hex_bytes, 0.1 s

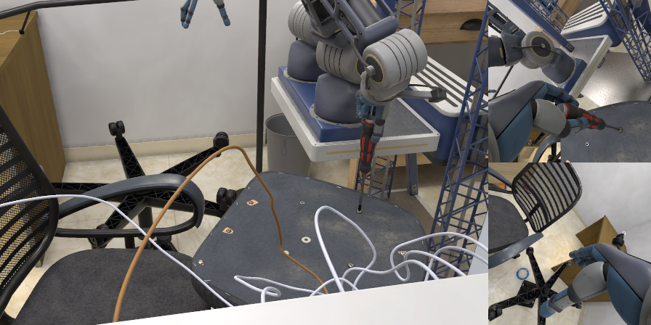R -89 337 1221, 0 100 0, -98 0 -18, 81, tips 13 -10 103, 18 89 104, 3 90 105, -11 90 102. L 246 441 856, 0 100 4, -3 4 -100, 20, tips 16 -21 104, 19 -52 105, 4 -55 105, -8 -36 47. Camera 1289, 0 51 86, 100 -1 0

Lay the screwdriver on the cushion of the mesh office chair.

8018008008008008000008008008008008008008008008008008008007C080578A7FD7F37F2EFD7F18077F3800800800800800800800800800
